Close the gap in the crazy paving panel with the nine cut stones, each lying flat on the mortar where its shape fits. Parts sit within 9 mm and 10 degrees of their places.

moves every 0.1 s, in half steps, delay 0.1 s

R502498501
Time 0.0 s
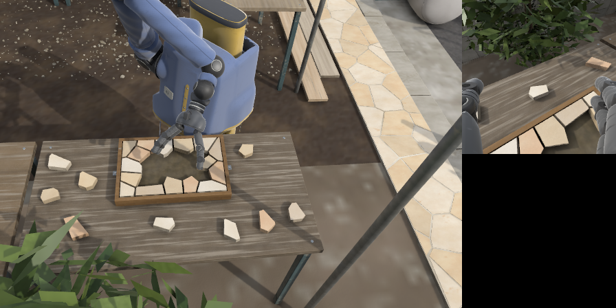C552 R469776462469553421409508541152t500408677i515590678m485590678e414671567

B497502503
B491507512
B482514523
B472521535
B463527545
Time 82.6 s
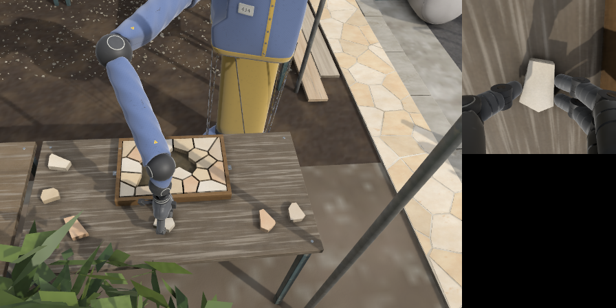C552 R458833426500600500506500600045t500464677i515530678m485534678e415704515

Rt500520495i500489497m500486497
Rt500521494i500487496m500484496
Ri500486496m500483496
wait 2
R502474505
R502452512500502500500
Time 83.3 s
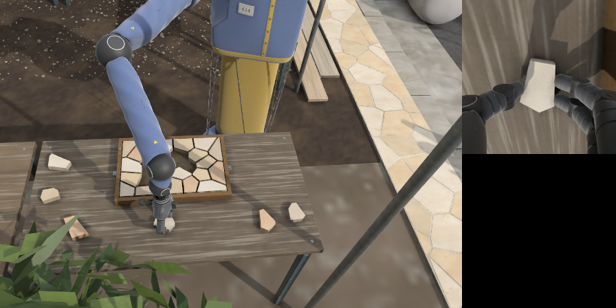C552 R458833426500600500506500600041t500467676i515530678m485533678e415704516

R504436532503504499500
R508436558504508500500
R509446580507510499500
R509456591509510500500e461452525
R510468598509512500500e462454527
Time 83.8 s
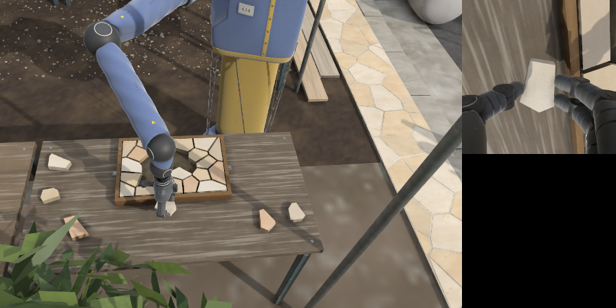C552 R458819439501600503512497599041t500467676i515530678m485533678e406697521

R513472601509512500500e464456528
R509482604512512498500e466466529
R510484602512512498500e468474528
R510492607511512500500
R511488605511512500500
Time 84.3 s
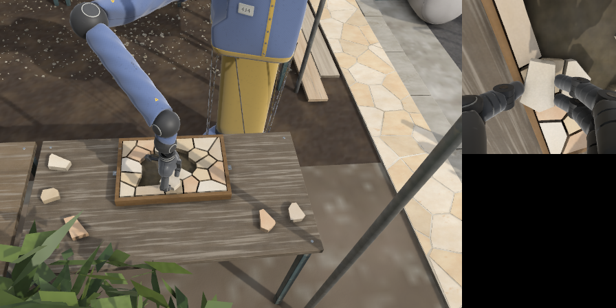C552 R461815465501599510523490597041t500467676i515530678m485533678e395686529

R511494605511512500500
R512496603511512500500e470490528
R512500603511512500500e476476525
R512502603511512500500e479486524
R509506589511512500500e477506523
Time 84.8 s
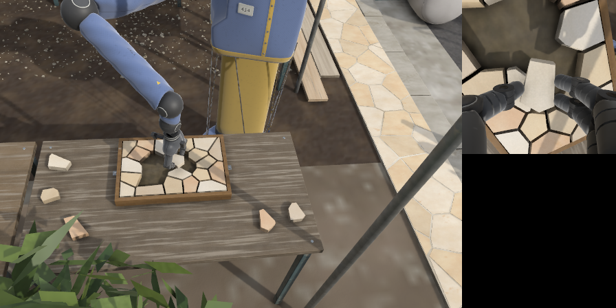C552 R463814492502599517533483593041t500467676i515530678m485533678e387683538

R507510570509510500500e484514517
R505516544
R505518524
R504512511
hold
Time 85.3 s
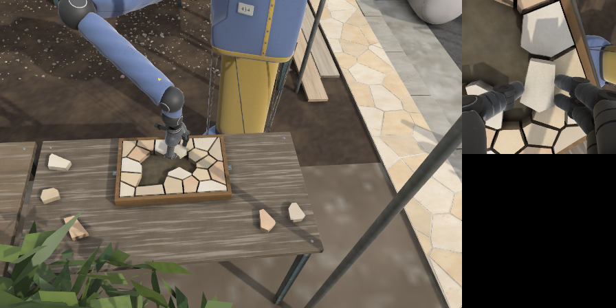C552 R464819505503598521538479590041t500467676i515530678m485533678e383685541

hold
hold
R502498501500502500500
R504500502
R505504504502502501500
R505506504
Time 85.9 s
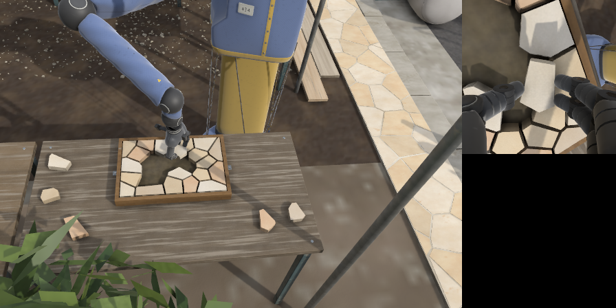C552 R464819505504598522539479590041t500467676i515530678m485533678e383686541

R504508502
R502508501
R502508501
R501508503
R502508501
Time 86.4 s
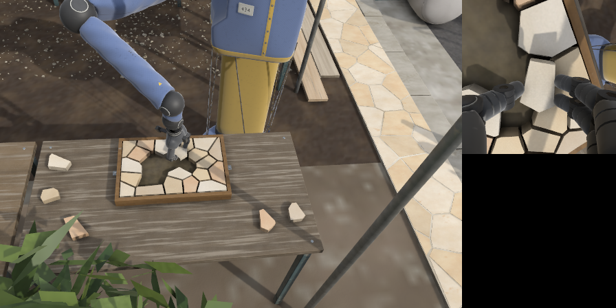C552 R464822505504597522539478589041t500467676i515530678m485533678e384688540

R502508501
R502506501
R501506503
R503506503
R504504502
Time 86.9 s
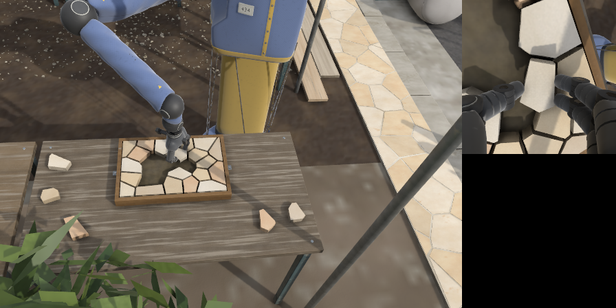C552 R464825505504597522539478589041t500467676i515530678m485533678e384690540

R504502502
R502502501
R502502501
R502502501
hold
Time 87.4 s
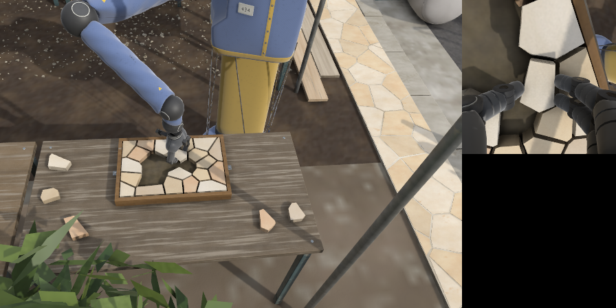C552 R464827505504597522539478589041t500467676i515530678m485533678e384691540

R502496501
hold
hold
R503496503
hold
hold
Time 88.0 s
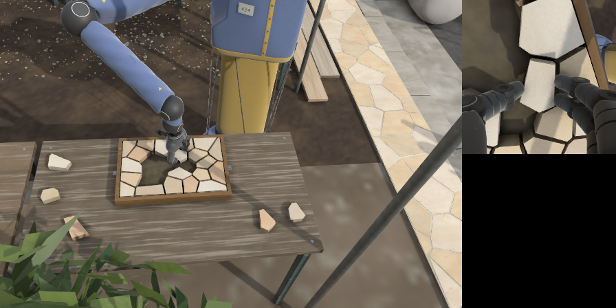C552 R464827505504597522539478589041t500467676i515530678m485533678e384691540

Rt500514496i500490497m500488497
Rt500504499i500497499m500496499
Rt500499500i500501500m500501500
Rt500498500i500502500m500502500
Rt500497500i500503500m500503500
Rt500495500i500506500m500504500
hold
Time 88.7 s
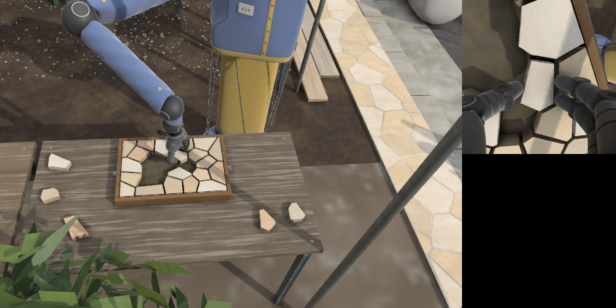C552 R464827505504597522539478589046t500465677i515532678m485535678e384691540

hold
hold
Ri500501500
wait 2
R504474500498502499500t500495500i500505500m500505500
R511452494497504501500t500487500i500514500m500513500
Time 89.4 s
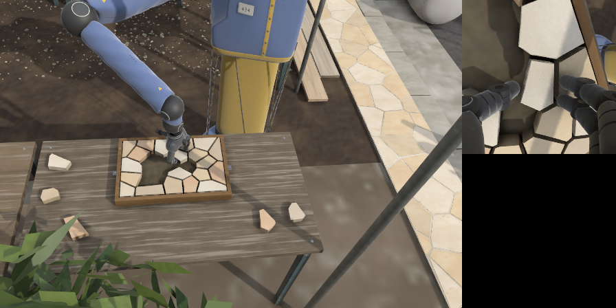C552 R464827505504597522539478589054t500461677i515537678m485538678e384691540

R533448479492514503500t500487500m500513500
R553462464484522506500
R561476459478524506500
R559482460472524505500e516496483
R554486467468524504500e512498488
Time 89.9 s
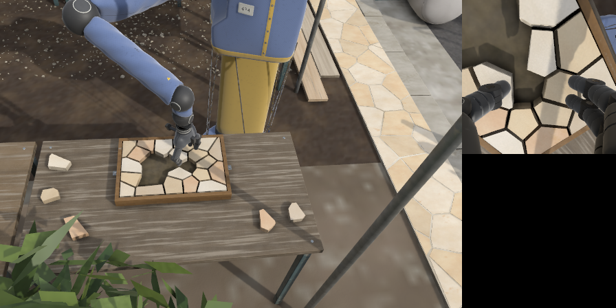C552 R475817497503600509553491584081t500447677i515551678m485551678e387687537

R550488470465522500500e508504492
R548492471466522498500
R548494469465522496500
R551494468466520494500
R556494466466522492500
